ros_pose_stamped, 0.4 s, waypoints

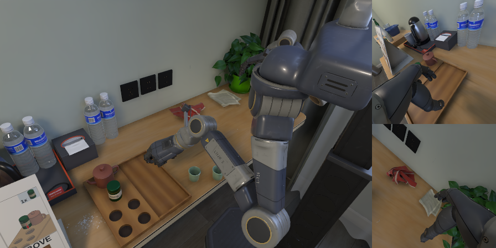R 394 -294 983, 0 0 -100, 100 0 0, 96, tips 15 -12 123, 21 106 124, 4 106 125, -13 107 122, -28 104 102. L 370 311 869, 26 -17 -95, -56 -83 0, 62, tips 15 -8 125, 23 -85 126, 6 -85 125, -10 -40 66, -21 -39 60. Base. Camera -76 690 1472, 53 -59 -61, -72 -69 4
right_pose: {position: {x: 0.3939, y: -0.2944, z: 0.9835}, orientation: {x: -0.707, y: -0.707, z: 0.001, w: 0.001}}
right_gripper: {position: 0.0960}
right_thumb: {thumb_x: 0.0150, thumb_y: -0.0120, thumb_z: 0.1231}
right_index: {index_x: 0.0211, index_y: 0.1056, index_z: 0.1242}
right_middle: {middle_x: 0.0039, middle_y: 0.1063, middle_z: 0.1253}
right_ring: {ring_x: -0.0125, ring_y: 0.1067, ring_z: 0.1216}
right_little: {little_x: -0.0282, little_y: 0.1043, little_z: 0.1022}
left_pose: {position: {x: 0.3705, y: 0.3112, z: 0.8688}, orientation: {x: 0.944, y: -0.292, z: 0.149, w: 0.045}}
left_gripper: {position: 0.0619}
left_thumb: {thumb_x: 0.0155, thumb_y: -0.0082, thumb_z: 0.1246}
left_index: {index_x: 0.0234, index_y: -0.0853, index_z: 0.1258}
left_middle: {middle_x: 0.0064, middle_y: -0.0850, middle_z: 0.1252}
left_ring: {ring_x: -0.0100, ring_y: -0.0405, ring_z: 0.0663}
left_little: {little_x: -0.0214, little_y: -0.0387, little_z: 0.0596}
base: {forward: 0.0000, left: 0.0000, turn_left: 0.000}

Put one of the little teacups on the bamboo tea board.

right_pose: {position: {x: 0.3939, y: -0.2946, z: 0.9833}, orientation: {x: -0.707, y: -0.707, z: 0.000, w: 0.002}}
left_pose: {position: {x: 0.2957, y: 0.2299, z: 0.8542}, orientation: {x: 0.965, y: -0.262, z: 0.016, w: 0.004}}
left_thumb: {thumb_x: 0.0155, thumb_y: -0.0083, thumb_z: 0.1246}
left_middle: {middle_x: 0.0064, middle_y: -0.0851, middle_z: 0.1252}
left_ring: {ring_x: -0.0101, ring_y: -0.0405, ring_z: 0.0664}
left_little: {little_x: -0.0211, little_y: -0.0388, little_z: 0.0596}
base: {forward: 0.0000, left: 0.0001, turn_left: 0.000}
